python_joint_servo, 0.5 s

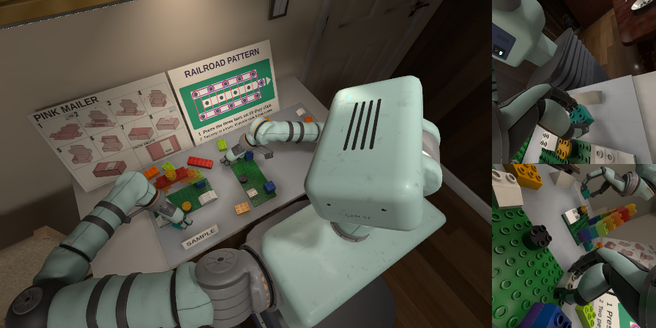R joints 52 30 -52 105 74 -74 -3, 451 23 31, 29 -1 -96, 3 100 0, 29, tips 11 15 104, 18 56 105, 4 57 105. L joints 54 85 -63 117 148 -93 -76, 311 288 63, -1 0 -100, 76 65 -1, 26, tips 12 -18 104, 18 -57 106, 4 -57 106. Torso joints 251. Base. Camera 35 232 798, 42 -28 -86, -50 -86 4
right.servo_j([0.913, 0.529, -0.907, 1.838, 1.295, -1.296, -0.045])
right.gripper.move(0.029)
right.move_thumb(0.011, 0.015, 0.104)
right.move_index(0.018, 0.056, 0.105)
right.move_middle(0.004, 0.057, 0.105)
left.servo_j([0.940, 1.487, -1.105, 2.045, 2.591, -1.626, -1.320])
left.gripper.move(0.026)
left.move_thumb(0.012, -0.018, 0.104)
left.move_index(0.018, -0.057, 0.106)
left.move_middle(0.004, -0.057, 0.106)
torso.move(0.251)
base.move(0.000, 0.000, 0.000)

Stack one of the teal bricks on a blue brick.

right.servo_j([0.951, 0.549, -0.896, 1.868, 1.348, -1.329, -0.016])
right.gripper.move(0.053)
right.move_thumb(0.012, 0.003, 0.104)
right.move_index(0.018, 0.073, 0.105)
right.move_middle(0.003, 0.073, 0.105)
left.servo_j([0.938, 1.489, -1.105, 2.048, 2.589, -1.624, -1.321])
left.gripper.move(0.011)
left.move_thumb(0.014, -0.037, 0.099)
left.move_index(0.018, -0.046, 0.102)
left.move_middle(0.004, -0.050, 0.103)
